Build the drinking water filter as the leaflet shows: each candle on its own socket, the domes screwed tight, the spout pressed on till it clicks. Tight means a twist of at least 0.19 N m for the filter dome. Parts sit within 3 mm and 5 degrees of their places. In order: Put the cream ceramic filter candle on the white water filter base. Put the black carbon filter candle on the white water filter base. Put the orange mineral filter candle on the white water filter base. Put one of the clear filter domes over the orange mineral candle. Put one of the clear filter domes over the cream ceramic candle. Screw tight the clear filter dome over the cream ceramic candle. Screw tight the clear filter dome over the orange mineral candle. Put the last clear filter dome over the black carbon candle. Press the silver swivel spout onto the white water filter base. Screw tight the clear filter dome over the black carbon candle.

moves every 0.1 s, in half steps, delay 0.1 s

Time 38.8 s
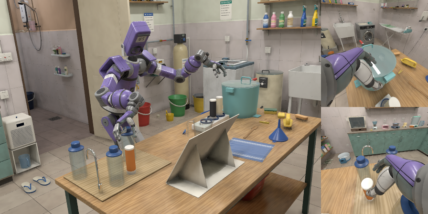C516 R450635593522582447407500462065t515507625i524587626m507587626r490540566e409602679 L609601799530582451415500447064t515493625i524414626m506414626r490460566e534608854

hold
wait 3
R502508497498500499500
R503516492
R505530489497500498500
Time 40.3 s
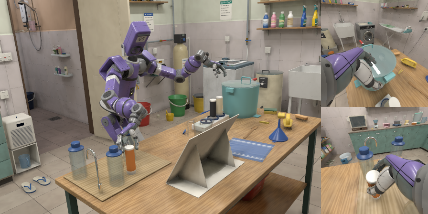C516 R453649586523580444407500462057t515512625i524585626m507583625r490540566e418608680 L609601799530582451415500447064t515493625i524414626m506414626r490460566e534608854

Rt500504500i500496500m500495500
Rt500504500i500496500m500495500
R501500498i500496500m500495500
Rt500504500i500495500m500495500
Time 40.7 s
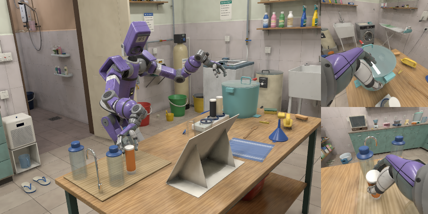C516 R453649586523580444407500462049t515516625i524581626m507579625r490540566e418608681 L609601799530582451415500447064t515493625i524414626m506414626r490460566e534608854

Rt500504500i500495500m499500500
Rt500504500i500495500m500501500
Rt500499500i500494500
Rt500502499i500498499m500497499
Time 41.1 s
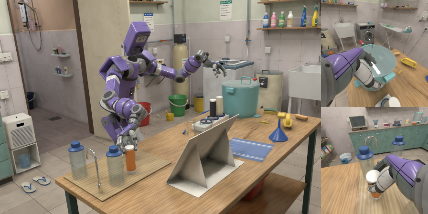C516 R453649586523580444407500462044t515519625i524576626m506579626r490540566e418608681 L609601799530582451415500447064t515493625i524414626m506414626r490460566e534608854

Rt500508498i500496499m500495499r500500498
Rt501516497i499495499m500493498r500500497
R500494500i499493499m500493498
R500486500r500500497
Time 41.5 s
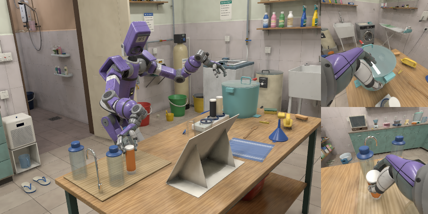C516 R453649586523580444407500462042t515520624i524575625m506577625r490540565e418608681 L609601799530582451415500447064t515493625i524414626m506414626r490460566e534608854

R501464503m500492499r500500497
R503444507500498500500
R514430519500490500500r500500497e470474491
R527428538500482500500e457474492 L500500500
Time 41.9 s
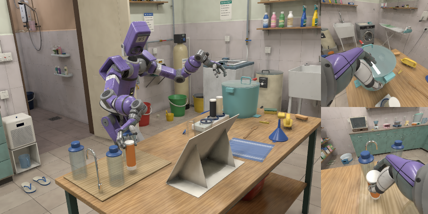C516 R454641587524580444408500461041t514520624i524575625m506577626r490540561e416606680 L609601799530582451415500447064t515493625i524414626m506414626r490460566e534608854

R544436562500472500500t502514498r500501497e447478495
R560452583500464500500
R571460595500456500500
R574466600502454501500r500501498
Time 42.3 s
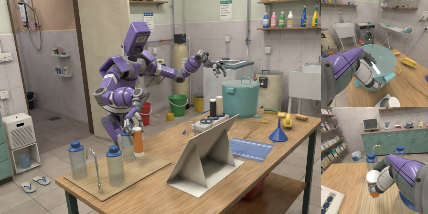C516 R465629601535579450419500442041t515520624i524575625m506577626r490541558e406602679 L609601799530582451415500447064t515493625i524414626m506414626r490460566e534608854

R576470598502454501500
R579470596503452499500e488488499
R587468589501452498500t502514497m500493498r500501499e507494497
R595466580501452498500e524504497
